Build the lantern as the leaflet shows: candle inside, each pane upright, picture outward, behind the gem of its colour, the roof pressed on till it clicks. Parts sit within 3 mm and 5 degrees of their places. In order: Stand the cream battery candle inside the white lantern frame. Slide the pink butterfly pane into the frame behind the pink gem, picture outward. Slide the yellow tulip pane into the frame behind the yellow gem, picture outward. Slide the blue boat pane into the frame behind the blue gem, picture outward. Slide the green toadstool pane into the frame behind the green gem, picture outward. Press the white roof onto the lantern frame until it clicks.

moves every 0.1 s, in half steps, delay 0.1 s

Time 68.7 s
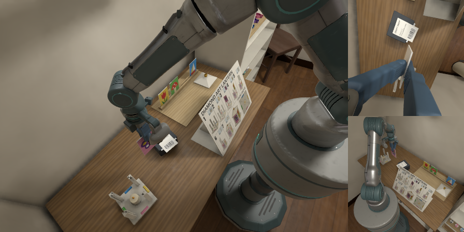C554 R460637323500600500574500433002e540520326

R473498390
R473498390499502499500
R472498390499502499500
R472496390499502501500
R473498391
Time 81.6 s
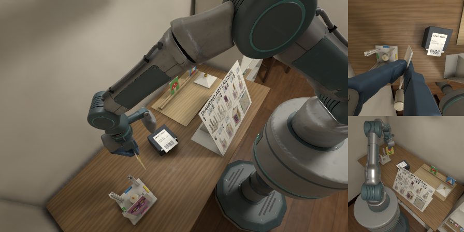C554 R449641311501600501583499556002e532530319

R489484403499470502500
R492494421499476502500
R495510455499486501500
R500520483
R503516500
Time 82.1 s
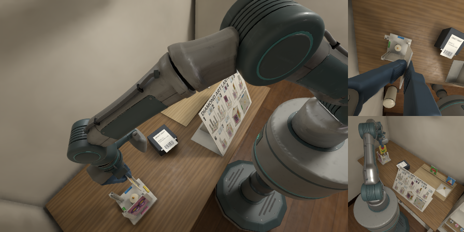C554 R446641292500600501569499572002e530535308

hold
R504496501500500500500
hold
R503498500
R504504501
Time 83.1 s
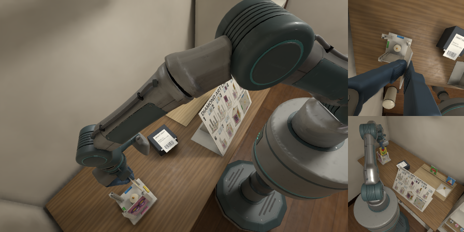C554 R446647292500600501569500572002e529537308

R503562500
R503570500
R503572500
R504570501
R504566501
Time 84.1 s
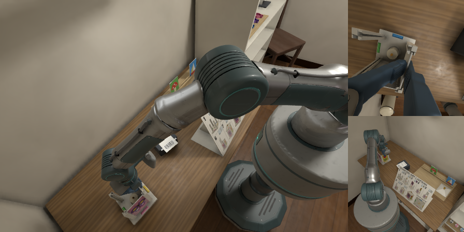C554 R446677292500600501569499572002e521554307

R504498501500500500500
hold
R503498500500500500520
hold
hold
R503496500
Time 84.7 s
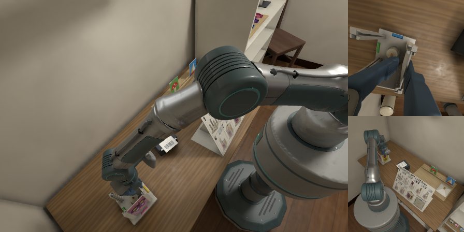C554 R446677292500600501569499572026e520554307

R504494501
R506484503
R507468504
R507440504
R508422511500502500500
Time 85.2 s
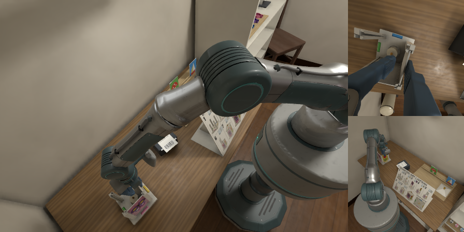C554 R447673293500600501569499572026e521552307

R516432543500510500500
R530460580500516500500
R539484603499522499500
R541492609500522500500
R542496609500522500500
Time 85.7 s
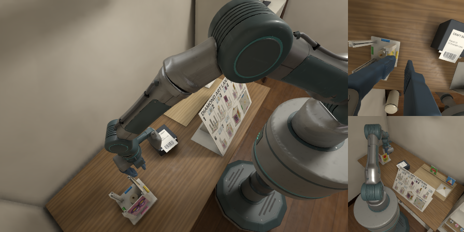C554 R453662309500600500578500563026e527539315

R540498608501522498500
R540498608501524498500
R541498609501524498500
R545496608500522500500
R544498608502522501500
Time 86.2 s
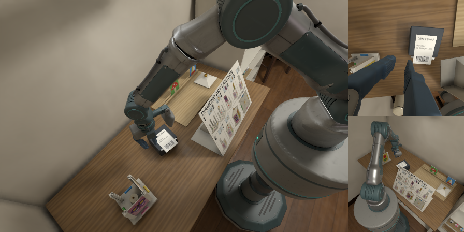C554 R464662339500600499590500544026e531531333

R542496610502522501500
R542498608503524499500
R541496609501524498500
R541498607501522498500
R543498609500522500500
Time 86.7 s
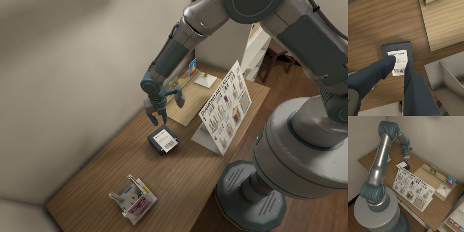C554 R473662364500600500596500527026e535528346

R542498608502522501500
R542496609502524500500
R542496609502522500500
R542498608502522500500
R542498608502522500500
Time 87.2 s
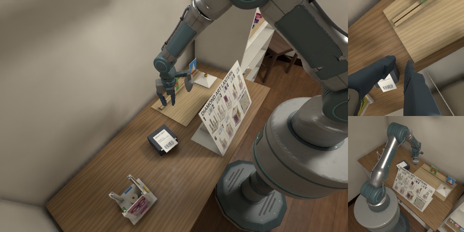C554 R483662392500600500600500508026e541528361

R542498608500524500500
R541498609500524500500
R541498607502522500500
R542498607502522500500
R542496608502522500500
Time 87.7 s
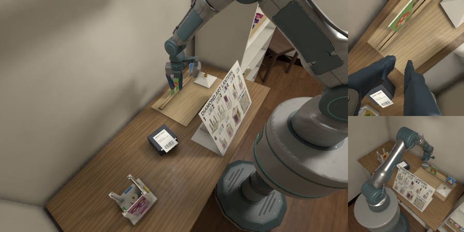C554 R494663423500600500599500485026e548533379

R541498607502524500500
R541498606502522500500
R540498606500522500500
R541498607500522500500
R541498607502524499500
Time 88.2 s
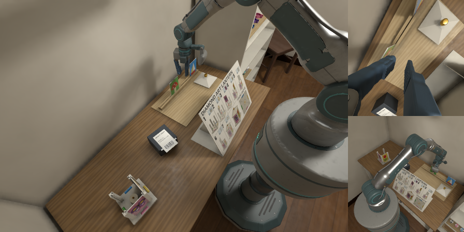C554 R503663448500600499595500467026e554539390

R541498606502524499500
R540498605502522499500
R539498606503522501500
R537498602503522501500
R536504592503520501500
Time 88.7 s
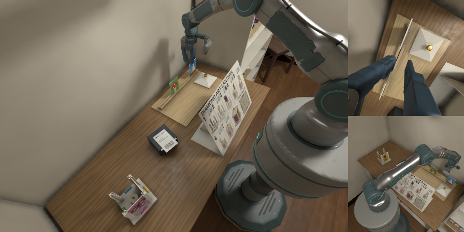C554 R514663476500600499586500449026e560552404

R531512575502516499500
R517520544502510499500
R505524514
R500514497
R501504494501500502500
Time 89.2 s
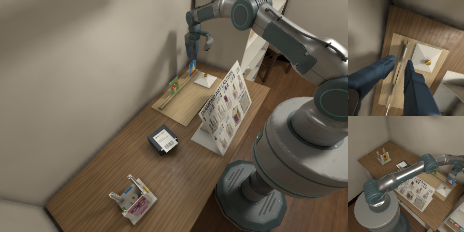C554 R519668489501600499580499440026e563569412

R500496497
hold
R500498497
R499508496
R498522497
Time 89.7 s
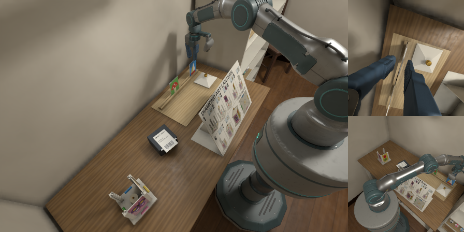C554 R519668489500600500580500440026e563569412

R498540497
R497548500
R497542500
R497528500
R498512497
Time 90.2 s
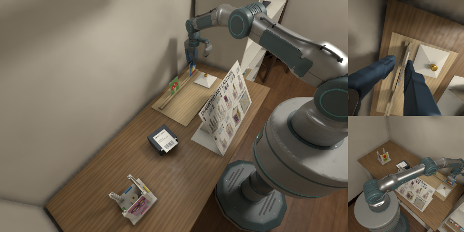C554 R518678490500600499580500440026e562577413

hold
hold
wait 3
R501496494
hold
hold
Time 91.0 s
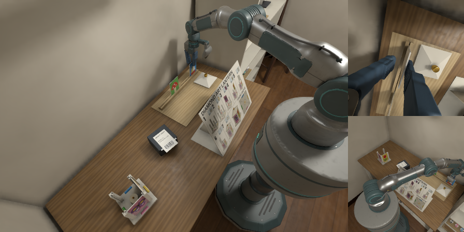C554 R517680490500600500580500440026e562579413

hold
R502496496502500499474
hold
hold
hold
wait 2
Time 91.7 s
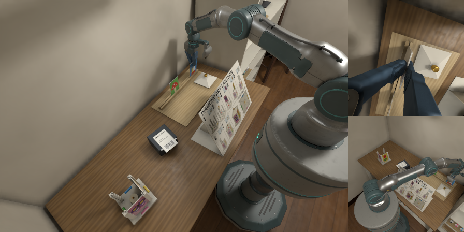C554 R517680490501600500580500440002e562579413

R502488496
R502476496
R501454494
R500428493500502500500
R490420473500512500500
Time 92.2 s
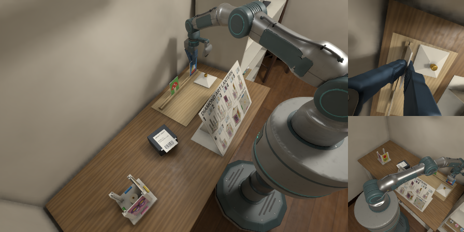C554 R517676490500600500580500440002e562575413

R476432438500528500500
R462456407500540500500
R456472394500546500500
R455482394497548500500
R454484394497550500500
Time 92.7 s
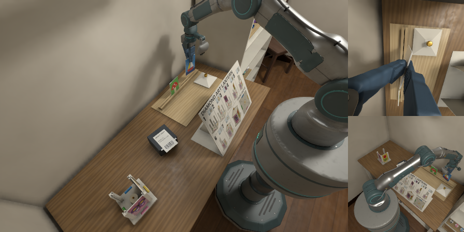C554 R509661472500600501559501419002e558550401

R456482394497550501500
R454482391498548499500
R455482391498548499500
R454482392497550501500
R456482393500550502500
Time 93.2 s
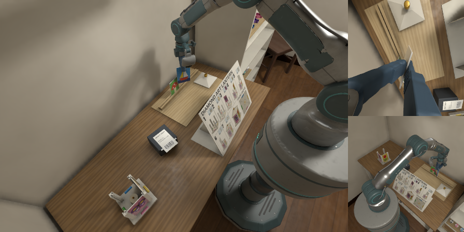C554 R499658447501600500524500403002e552540390

R455482394500550500500
R456482393498550500500
R455484395498550500500
R457484394498548500500
R455482393498548500500
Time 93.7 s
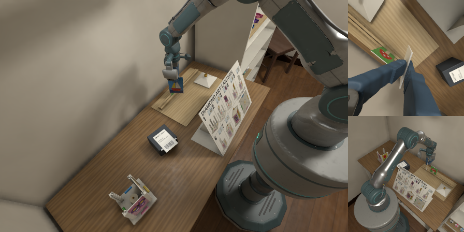C554 R487654421501600500479501402002e547531375

R455482394499550502500
R458484394498550501500
R457482394498550501500
R457484395498550501500
R456484395498550501500
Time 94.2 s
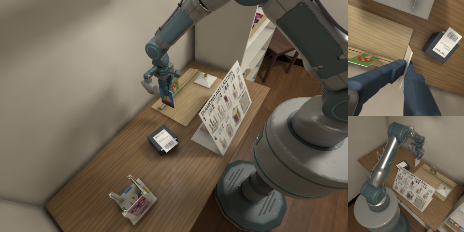C554 R474650391500600500436500423002e541527358

R457482396499548501500
R457482396499548501500
R457482396500550500500
R457482396500550500500
R457482396499550502500
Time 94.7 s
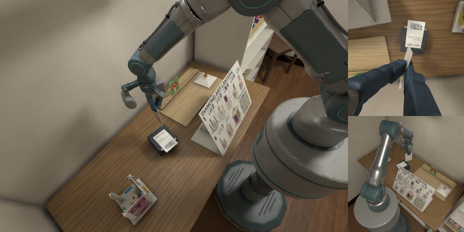C554 R463647367500600500411500453002e537526346

R459484396499548502500
R458484394497548501500
R458484394498550502500
R458482395498550502500
R458480396500550500500
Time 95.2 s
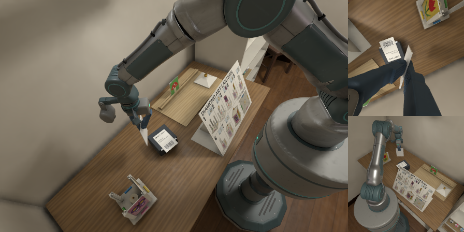C554 R450643337500600500400500500002e531530330

R457482396500550500500
R458484397500550500500
R458484397498548502500
R458482398499548503500
R459482398498548501500
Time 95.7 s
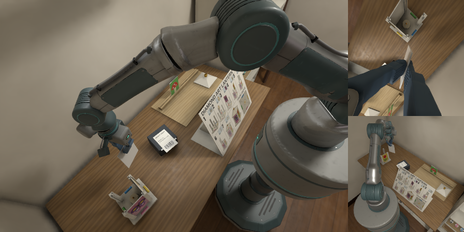C554 R438640311500600501410500543002e526540317

R464488406498546501500
R470498420498538501500
R480508445498526501500
R492518475500512500500
R500518497
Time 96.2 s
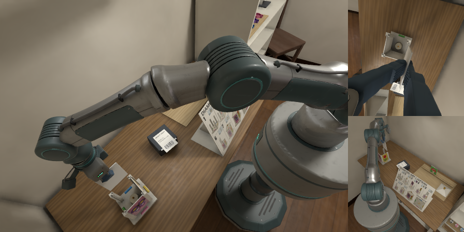C554 R430639291500600500427500568002e521552308

R504510501
hold
hold
hold
hold
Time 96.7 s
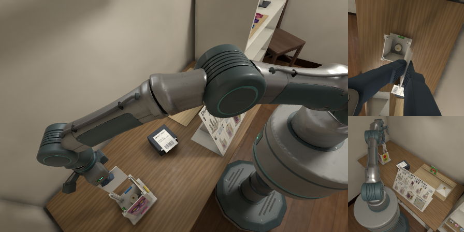C554 R429642291500600501428500570002e520554308

R504496501
R506496506
hold
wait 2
R503504500
R503510500
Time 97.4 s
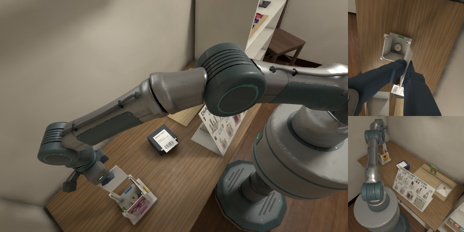C554 R429642291500600500428500569002e520554308

R503518500
R504524501
R506538500
R504550501
R504562501
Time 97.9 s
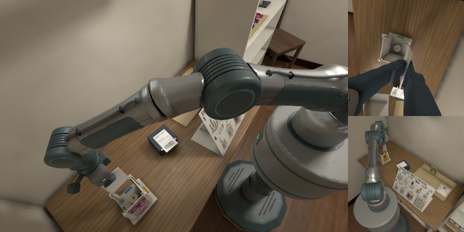C554 R429649291500600500428500569002e519558308

R504568501501500501500
R506574500
R504572501
R504566501
R504558501
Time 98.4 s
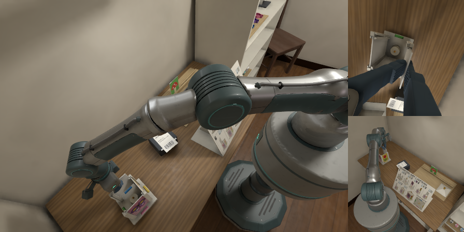C554 R429666291500600501428499569002e517565307

R504542501500500500500
R504526501
R504510501
hold
hold
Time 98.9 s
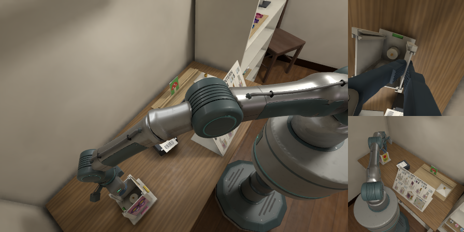C554 R429677291500600501428499569002e515572307

hold
R504496501500500500520
hold
hold
hold
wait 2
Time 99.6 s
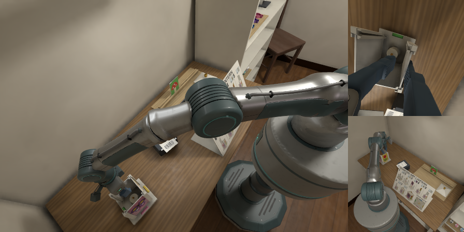C554 R429677292500600501428500569026e515573307

R503488500
R501476501
R501452504
R503424506500498500500
R511422526500486500500
R524446557500466500500
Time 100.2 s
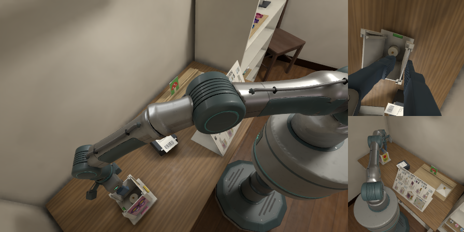C554 R429669292500600501428500569026e516567308

R535478587500450500500
R538492595500442500500
R539496596500442500500
R538496595500442500500
R538498597502442499500
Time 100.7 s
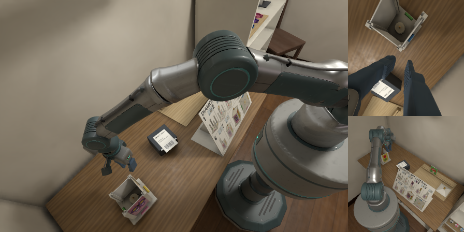C554 R437662314499600500404499529026e521549321

R539498595502440500500
R538498596500442500500
R537496595500442500500
R538496597502442500500
R539498596502440500500
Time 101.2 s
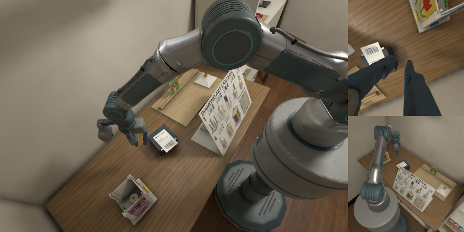C554 R445662336499600499401499483026e524543331

R538498596500442500500
R537498595501442498500
R538496595503442499500
R538496595502442501500
R538498596500442500500
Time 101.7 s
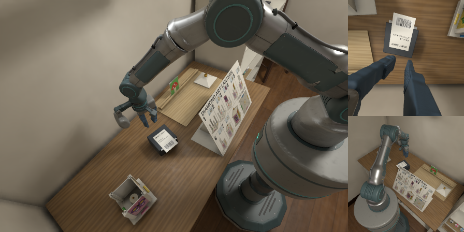C554 R455662363500600500426500432026e529538347

R539498596501442499500
R538498595502440499500
R539498594502440499500
R538498595500442500500
R538498597500442500500
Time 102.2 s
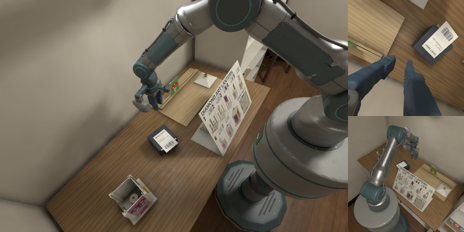C554 R463662385500600499465499406026e532538358

R537498596502442501500
R539498595502442500500
R538496594502442500500
R537498596502442500500
R537498595502442500500
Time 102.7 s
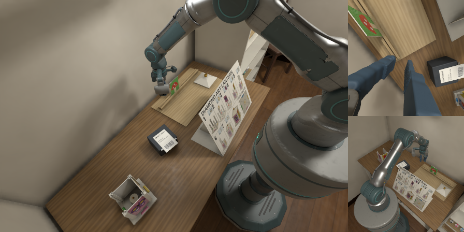C554 R473662412500600499521499402026e539540373

R537498595502442501500
R539498594502442501500
R538498593500440500500
R535502587501446498500
R530508574503454500500
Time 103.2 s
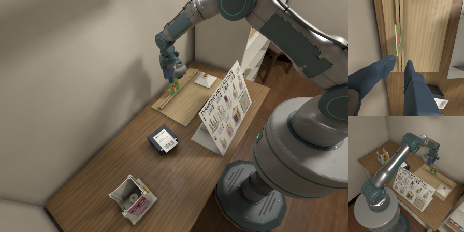C554 R481663434500600499563500423026e543545384

R522516549503468500500
R511522525501484502500
R504522505
hold
R500500497502500499500
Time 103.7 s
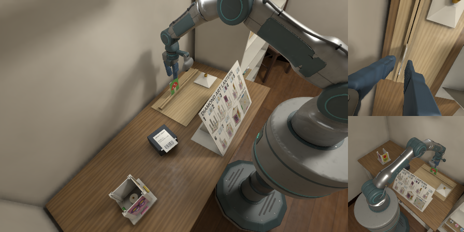C554 R486668445500600499580500440026e545552390

R500496497
hold
R500504497
R500516497
R499532498
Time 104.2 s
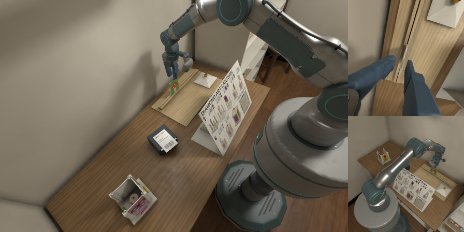C554 R486668445500600500580500440026e544552390

R497544500
R496544501
R498536501
R498520501
hold
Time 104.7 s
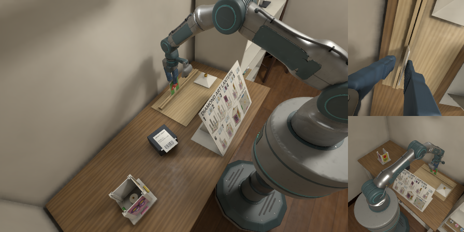C554 R485678446501600500580499440026e542560392

hold
hold
R502498499
R502498499500500500474
hold
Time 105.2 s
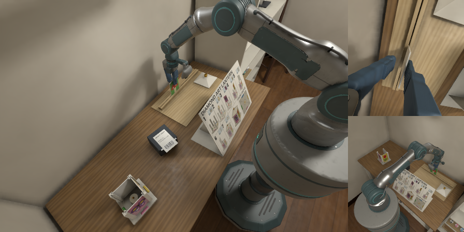C554 R484679446500600500580500440026e542561392

hold
hold
R502494499
R502484499
R500468497
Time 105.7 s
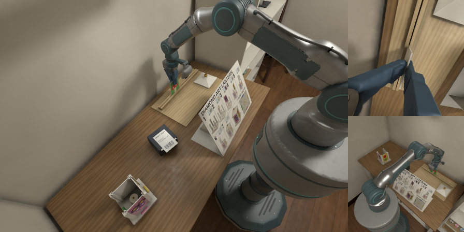C554 R484679446500600500580500440002e542561392

R501442494
R499422488500502500500
R489424458500512500500
R478442424500520500500
R470464399500526500500
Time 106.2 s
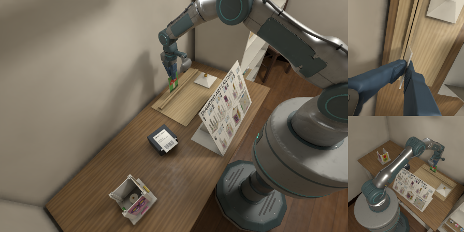C554 R482663438500600500575500434002e543547386

R467474393500530500500
R468480392499530499500
R467480391497530500500
R468482391497530500500
R468480392499530502500
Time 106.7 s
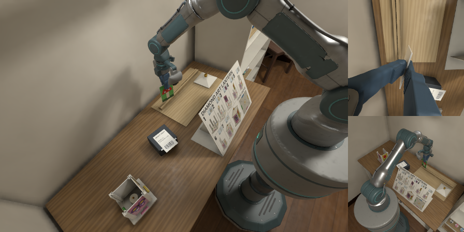C554 R473658411500600500555500417002e539537371

R469480391500530500500
R469480391500530500500
R470482392498530499500
R469480394497530501500
R471480392497530501500
